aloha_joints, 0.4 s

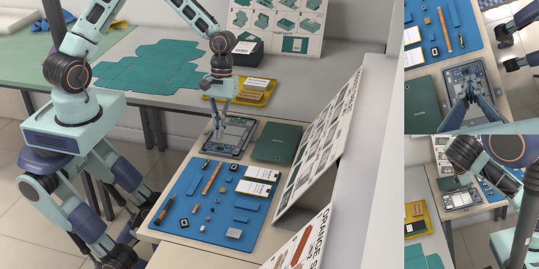R joints -70 46 -56 110 28 51 93, 440 131 828, 0 -29 -96, -100 1 0, 0. Torso joints 282. Base. Camera 889 -959 1642, -35 75 -57, 93 37 -8
[-1.215, 0.802, -0.976, 1.918, 0.480, 0.886, 1.615, 0.00, 0.282, 0.000, 0.000, 0.000]

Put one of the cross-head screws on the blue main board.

[-1.162, 0.778, -0.929, 1.945, 0.549, 0.836, 1.578, 0.00, 0.282, 0.000, 0.000, 0.000]
